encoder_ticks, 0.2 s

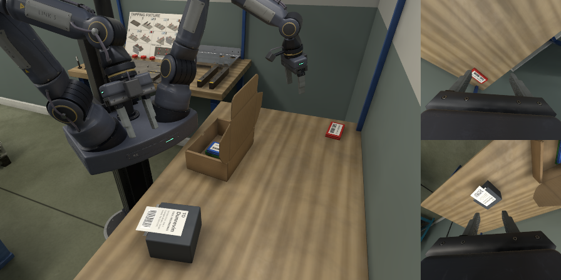R joints -51 2 -20 116 -35 55 45, 400 -125 1123, 42 0 -91, 0 100 0, 50. L joints -1 12 -38 97 -18 51 36, 388 506 1041, 11 19 -98, -90 44 -1, 86. Torso joints 542. Base. Camera 939 -344 1471, -64 51 -57, 63 77 -3
1471,2071,1825,3364,1647,2672,2564,50,2042,2182,1617,3147,1843,2634,2457,86,542,0,0,2048

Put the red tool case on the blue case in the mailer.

1471,2072,1825,3363,1648,2673,2563,50,2108,2318,1610,3031,1940,2633,2519,86,542,0,0,2048
